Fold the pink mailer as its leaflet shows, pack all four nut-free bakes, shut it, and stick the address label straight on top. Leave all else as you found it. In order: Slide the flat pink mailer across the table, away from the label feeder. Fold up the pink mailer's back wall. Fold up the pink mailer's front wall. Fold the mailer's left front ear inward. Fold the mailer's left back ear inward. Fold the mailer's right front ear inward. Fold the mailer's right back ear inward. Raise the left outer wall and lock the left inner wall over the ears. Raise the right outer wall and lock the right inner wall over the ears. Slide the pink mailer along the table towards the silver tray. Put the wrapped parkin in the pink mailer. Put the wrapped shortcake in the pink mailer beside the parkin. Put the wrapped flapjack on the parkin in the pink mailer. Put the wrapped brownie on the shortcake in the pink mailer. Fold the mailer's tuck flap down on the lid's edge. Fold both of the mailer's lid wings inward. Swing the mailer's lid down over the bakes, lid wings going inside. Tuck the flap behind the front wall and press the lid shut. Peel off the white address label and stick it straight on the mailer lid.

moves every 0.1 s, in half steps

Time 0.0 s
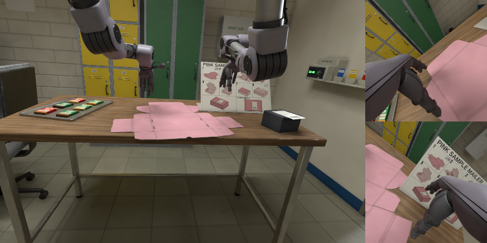C520 R558535490500600500490500600096t515488623i526605624m505606625r484606622l460602603e558501386 L460551506499600500510500401096t515512623i526395624m505394625r484394622l460398603e442491402

hold
L498502500
L489506496502496501500
L471516492507492504500
L452526487514488509500
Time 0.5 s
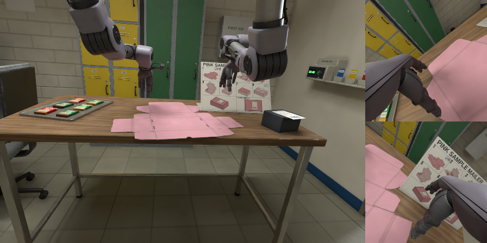C520 R558535490500600500490500600096t515488623i526605624m505606625r484606622l460602603e558501386 L458552505498600502513503401096t515512623i526395624m505394625r484394622l460398603e442492401

L431536477520484514500
L416538469527482516500
L410538458531482517500
L402534443536486520500
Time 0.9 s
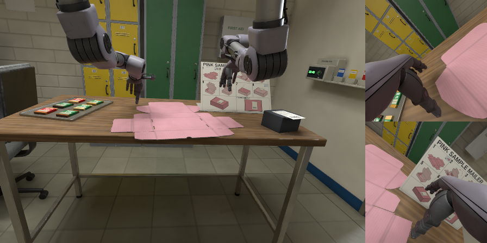C520 R558535490500600500490500600096t515488623i526605624m505606625r484606622l460602603e558501386 L441559500486597519523522405096t515512623i526395624m505394625r484394622l460398603e438499388

L406524432540494521500
L412516416542502523500
L430506404540512521500
L452498394537522518500
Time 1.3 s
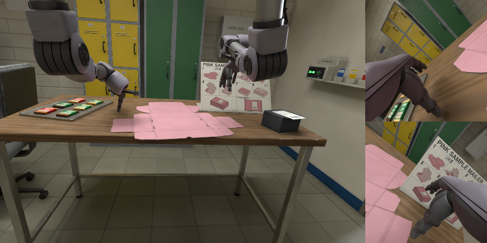C520 R558535490500600500490500600096t515488623i526605624m505606625r484606622l460602603e558501386 L423562485473585545517550415096t515512623i526395624m505394625r484394622l460398603e432505365

L476492380532534515500
L499490367525546510500
L520490360514552507500e465474362
L537492351503558503500e468464368
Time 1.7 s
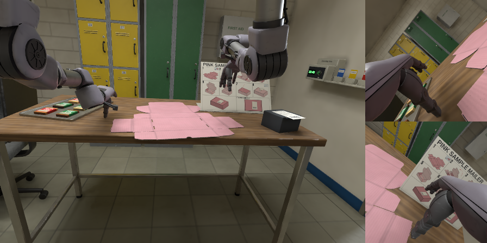C520 R558535490500600500490500600096t515488623i526605624m505606625r484606622l460602603e558501386 L422560459484573566489565425096t515512623i526395624m505394625r484394622l460398603e425503336

L549494342494560499500e470454374
L552498340483558498500
L550500338477556497500
L543500346472552496500
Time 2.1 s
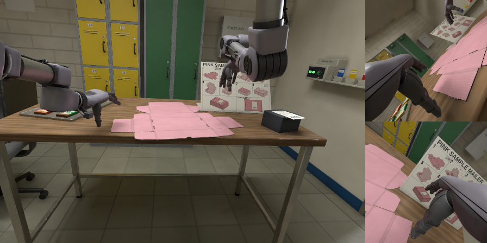C520 R558535490500600500490500600096t515488623i526605624m505606625r484606622l460602603e558501386 L433559426511579560459558430096t515512623i526395624m505394625r484394622l460398603e419492312

L534498358468544497500
L526496375469536499500
L520496394473530498500
L513496419477522499500
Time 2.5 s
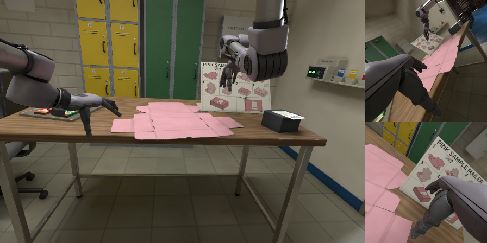C520 R558535490500600500490500600096t515488623i526605624m505606625r484606622l460602603e558501386 L439559399525589537441544433096t515512623i526395624m505394625r484394622l460398603e414482299

L507496443484516500500
L505496468492508500500
hold
hold
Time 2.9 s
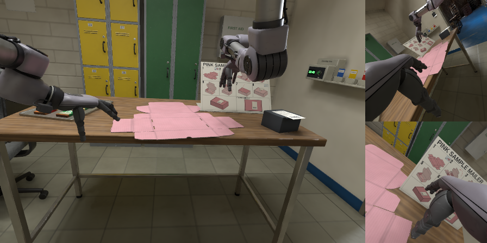C520 R558535490500600500490500600096t515488623i526605624m505606625r484606622l460602603e558501386 L441558390527592528436539434096t515512623i526395624m505394625r484394622l460398603e413478295

hold
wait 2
Lt509495502i500496498m500499500
Lt540471500i501488494m500489498r500495499l500499499
Lt559440485i503472483m500473493r499485494l499495497
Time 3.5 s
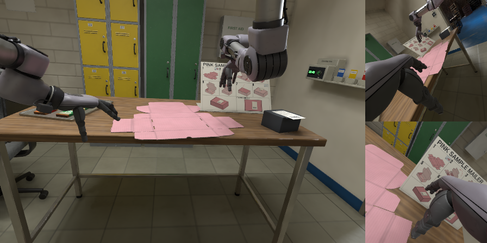C520 R558535490500600500490500600096t515488623i526605624m505606625r484606622l460602603e558501386 L441558390527592528436539434096t529505625i526393624m505391625r484393622l460398603e412478296

Lt548416465i504465474m500465486r498476488l497487490
Lt506412453i503471476m500470483r497474484l496482484
Lt482439464i502487486m500484488
Li501495494m500490491r499488490
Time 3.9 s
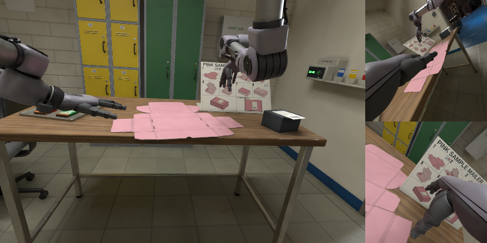C520 R558535490500600500490500600096t515488623i526605624m505606625r484606622l460602603e558501386 L441558390527592528436539434035t570406579i530358599m505353608r481364606l457384592e413478296

Lt487491496i500499498m500494494r499491491
Lt494497499m500495495l499496496
Rt509505502i500504498m500501500
Rt540529500i501512494m500511498r500505499l500501499 Lm500499499
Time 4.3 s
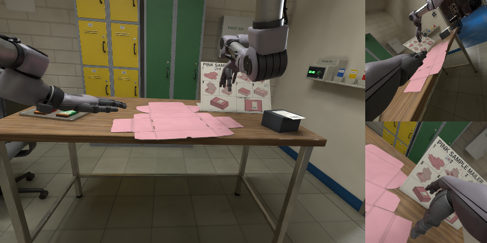C520 R558535490500600500490500600096t517489623i526606624m505606625r484606622l460602603e558501386 L441558390527592528436539434030t556396575i530357597m505347602r480355597l456380589e413478296

Rt559560485i503528483m500526493r499515494l499505497 Ll499498497
Rt548584465i504535474m500535486r498524488l497513490 Ll499498497
Rt506588453i503529476m500530483r497526484l496518484
Rt482561464i502514486m500518488
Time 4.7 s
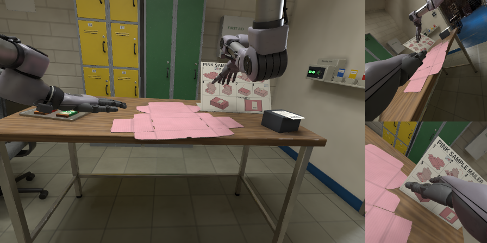C520 R558535490500600500490500600052t580573592i530638604m505642613r482630611l458612596e558501386 L441558390527592528436539434030t556396574i530357597m505346602r480355597l456380588e413478296

Rm500511489r499512490
Rt487509496i500501499m500506494r499509491
R500500498t494503499i500501499l499504496
R499512469502492501500 L500504500
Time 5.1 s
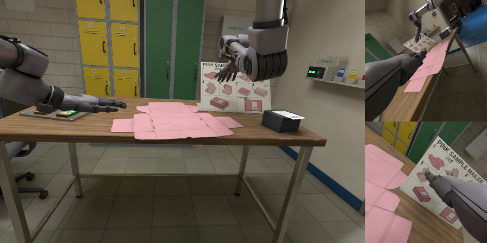C520 R558535490500600500490500600030t557603575i530642599m505653602r480644598l457618590e558502386 L441558390527592528436539434030t556396574i530357597m505346602r480355597l456380588e413478296

R499528426507478504500i500501498 L500510500
R499540393512470507500l499502497 L501512498498500500500
R500542387513468509500l499502497 L501512496
R498542389513468509500i500501499 L500512500
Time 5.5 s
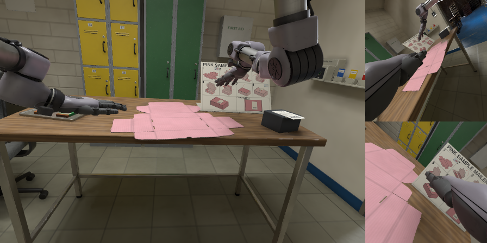C520 R558542472495600506473493596028t556604574i530640601m505654602r480645597l456620588e570500365 L441560390527592528436539434030t556396574i530357597m505346602r480355597l456380588e413479296

R499542391513470509500i500501499 L500512502
R498542389513470509500 L500512502
R500542387513468509500i500502497 L500512500
R499540391513468509500i500501498 L500512500
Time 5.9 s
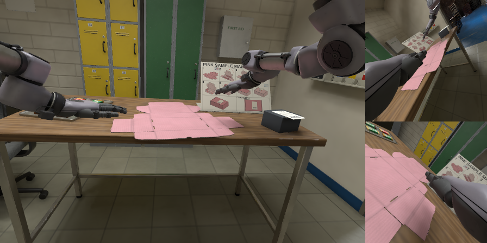C520 R557550450488598514453482586029t556604574i530641600m505654602r480645597l456620588e584489344 L441563390527592528436539434030t556396574i530357597m505346602r480355597l456380588e414480298

R498542389512468507500 L500512500
R501542391512470507500i500501499 L500512500
R499544391511468510500i500501499 L498512500
R501542391511468510500 L500512500
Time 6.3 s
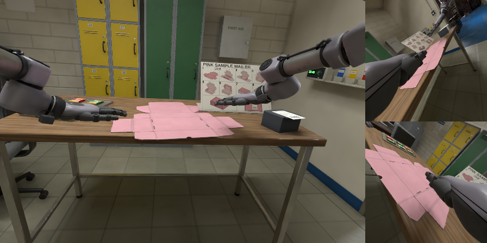C520 R556559427479596518436472572028t556604574i530640601m505654602r480645597l456620588e596476335 L440565390527592528436539434030t556396574i530357597m505346602r480355597l456380588e414481299

R502540397510470508500i500502498 L500512500
R502540395510470508500i500503496 L500512500500502500500
R499542393510468508500 L498512500
R499530420510476508500i500501499 L500510500
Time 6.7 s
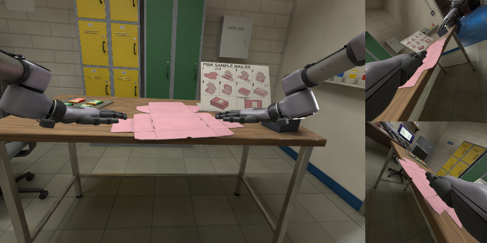C520 R556567405470593521424464554029t556604574i530641599m505654602r480645597l456620588e602469334 L441568390527592528435539435030t556396574i530357597m505346602r480355597l456380588e414483300

R499514463i500500499
R500504492500496502500
Ri500501498
R500500500
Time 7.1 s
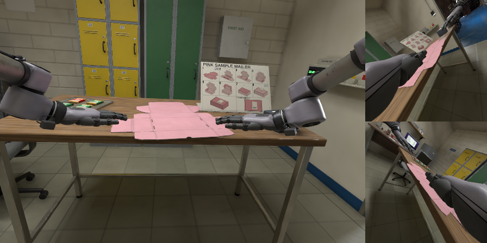C520 R555568401467592521422461549029t556604574i530642599m505654602r480645597l456620588e601469333 L441569390527592528435539435030t556396574i530357597m505346602r480355597l456380588e414483300

hold
Ri500501499 B504498501
B515494503
B530489506
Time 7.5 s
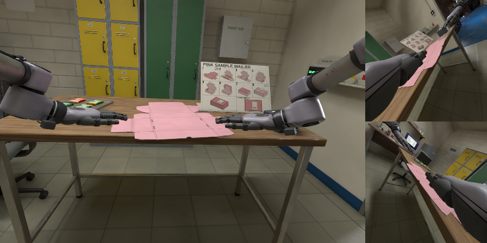C520 R556569402467592521422461549030t556604574i530643597m505654602r480645597l456621588e602469336 L441569391527592527435539434030t556396574i530357597m505346602r480355597l456380588e415483302

B543483509
B553480511
B556478511
B556479511
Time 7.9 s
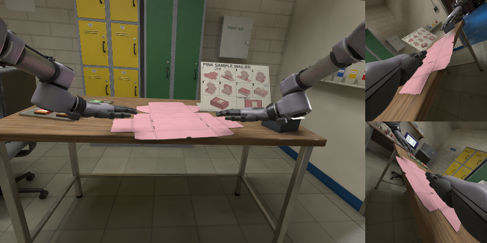C520 R560568425467592520421461547030t556604574i530643597m505654602r480645597l456621588e608469359 L446569411527592528437539433030t556396574i530357597m505346602r480355597l456380588e422483321

B550481510
B538485508
B524490506
B510496503
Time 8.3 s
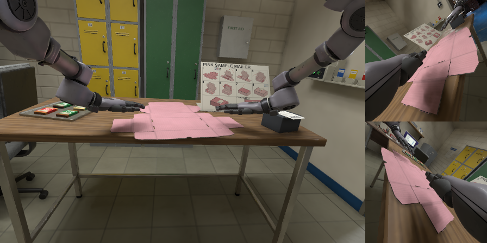C520 R563568445466592519420461545030t556604574i530643597m505654602r480645597l456621588e612469380 L449569429526592529439539431030t556396574i530357597m505346602r480355597l456380588e428483337

hold
hold
hold
hold
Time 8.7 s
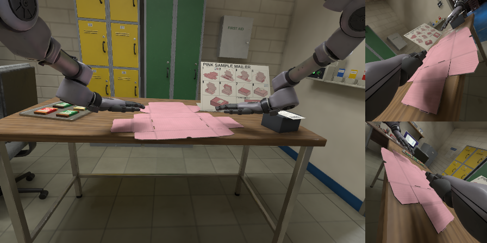C520 R563568445466592519420461545030t556604574i530643597m505654602r480645597l456621588e612469380 L449569428526592529439539431030t556396574i530357597m505346602r480355597l456380588e428483337

hold
hold
R500502500 L500502500
R500510500e500510500 L500510500e500510500
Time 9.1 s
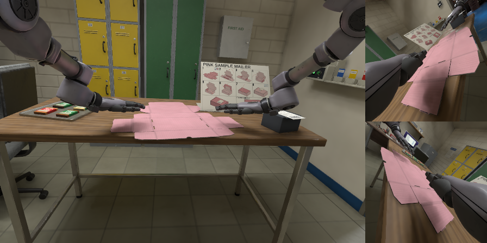C520 R563568445466592519420461545030t556604574i530643597m505654602r480645597l456621588e612469380 L449569428526592529439539431030t556396574i530357597m505346602r480355597l456380588e428483337

R500520500e500520500 L500518500e500520500
R500522500e502522500 L500522500e500522500
Re502512500 Le500514500
L500504500
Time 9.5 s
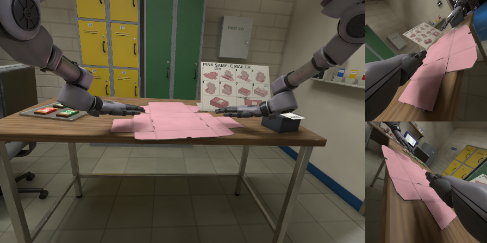C520 R563572445466592519420461545030t556604574i530643597m505654602r480645597l456621588e612473380 L449572428526592529439539431030t556396574i530357597m505346602r480355597l456380588e428487337

R500500500
hold
hold
R500524500 L500524500
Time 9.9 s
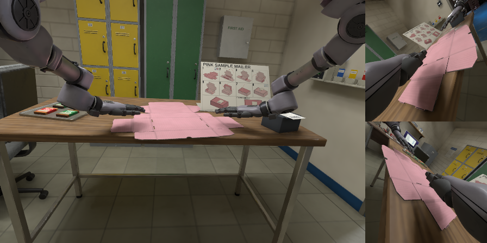C520 R563572445466592519420461545030t556604574i530643597m505654602r480645597l456621588e612473380 L449572428526592529439539431030t556396574i530357597m505346602r480355597l456380588e428487337

R500548502 L500548502
R499558502 L499556502
R499552502 L499550502
R500544500 L500544500500498500500
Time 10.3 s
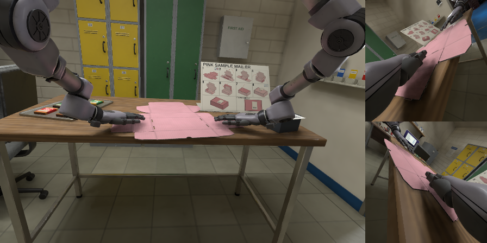C520 R563582445466592519420461545030t556604574i530643597m505654602r480645597l456621588e604482381 L449582428526592529439539431030t556396574i530357597m505346602r480355597l456380588e429491342

R500536500 L500536500
R500522500 L500522500
hold
Rl500501498 Ll500499498
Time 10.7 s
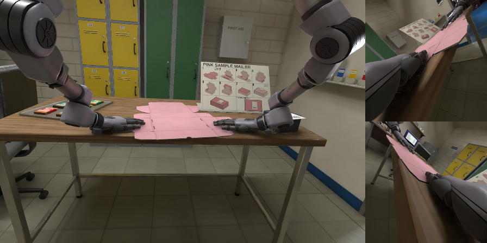C520 R563587445465592520420460545031t556604574i530644596m505655601r480645597l456621587e601486383 L449587429526592530440540431030t556396574i530356596m505346601r480355597l456379587e429493345

Ri500499501r500499501 Lr500501501
Rl500502498 Lm500502502l500498497
R500504500i500499502m500498501 L500504500
R500506500r500499501l500502497 L500506500i500501501r500501501
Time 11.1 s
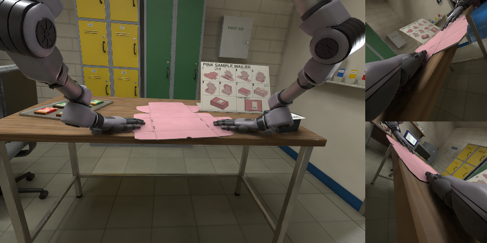C520 R563587445465592520420460544031t556604574i530645596m505655600r480645597l456622586e600486383 L449587429526592530440540431030t556396574i530356596m505346601r480355597l456379587e429493345

Ri500498502l499502496 Ll499498496
Ri500497503 Li500501502
Rr500498502l500501499 Lm500502503l499498496
Rl500501498 Lr500502502l499498495
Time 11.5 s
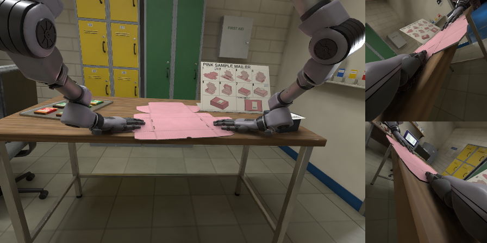C520 R563587446465591520420460544031t556604574i530644596m505654600r480645597l456622586e600486383 L449587429526592531440540431031t556396574i530356596m505345601r480355597l456379586e429493345

Rm500498503r500498503 L500504498i500502502m500503503l499497495
R501506498l500502498 L500506498i500502503m500502503l499496494
Rl500500499 L500508498i500502502m500503503r500502502l500498497
Ri500497504m500497504l500500499 Li500501501r500502503l500499498
